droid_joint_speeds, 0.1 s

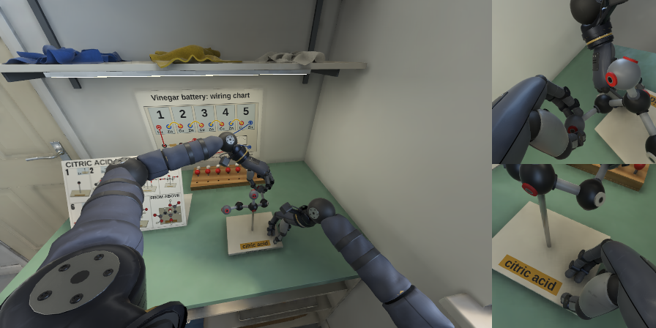R joints 56 -1 -66 73 65 -69 21, 467 176 34, -45 13 -88, 62 76 -21, 21, tips 15 29 125, 23 65 126, 6 65 123, -10 40 66, -22 39 59. L joints 73 65 -72 89 120 -63 -51, 539 283 158, 0 -17 -99, -40 91 -15, 20, tips 12 -27 123, 23 -58 123, 5 -66 125, -10 -43 56, -22 -42 51. Torso joints 711. Base. Head 36 34. Camera 118 51 592, 68 49 -55, 58 -81 0

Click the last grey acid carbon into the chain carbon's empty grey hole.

[0.00, 0.00, 0.00, 0.00, 0.00, 0.00, 0.00, 0.63, 0.000, 0.000, 0.000, 0.000, 0.000, 0.000, 0.000, -0.011, 0.005, 0.000, 0.000, 0.000, 0.000, 0.000, 0.000, -0.10, 0.04, 0.06, 0.00, 0.11, 0.06, -0.23, 0.95, -0.029, 0.121, 0.055, 0.010, -0.040, 0.015, 0.000, -0.070, 0.035, 0.000, 0.000, 0.000, 0.000, 0.000, 0.000, 0.000, 0.000, 0.000, 0.00, 0.00, 0.00]
